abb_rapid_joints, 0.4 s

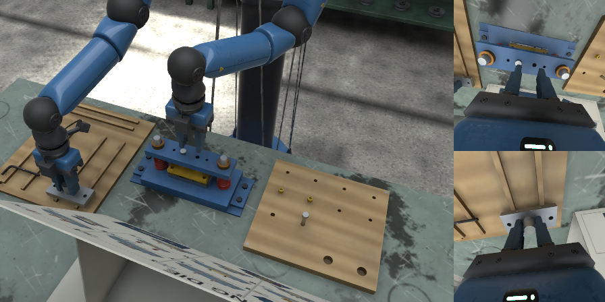R joints 16 34 47 1 -76 -8, 626 -366 34, 10 -1 -99, 13 99 0, 27. L joints -34 27 78 0 -104 27, 506 -78 135, 1 -1 -100, 14 99 -1, 32. Torso joints 825. Base. Camera 1111 138 842, -64 -14 -75, -22 98 1
T_ROB_R: MoveAbsJ [15.6,34.3,47.4,0.9,-75.9,-8.3], vmax, fine, tool0;
T_ROB_R: g_MoveTo 26.9;
T_ROB_L: MoveAbsJ [-34.4,27.0,78.0,0.3,-104.3,26.6], vmax, fine, tool0;
T_ROB_L: g_MoveTo 32.5;
Set_torso [824.8];
Set_base [0.0,0.0,0.0];

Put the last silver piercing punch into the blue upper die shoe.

T_ROB_R: MoveAbsJ [15.7,34.3,47.1,0.9,-75.7,-8.4], vmax, fine, tool0;
T_ROB_R: g_MoveTo 0.9;
T_ROB_L: MoveAbsJ [-24.3,23.6,85.5,0.1,-108.7,16.4], vmax, fine, tool0;
Set_base [0.1,0.0,0.0];
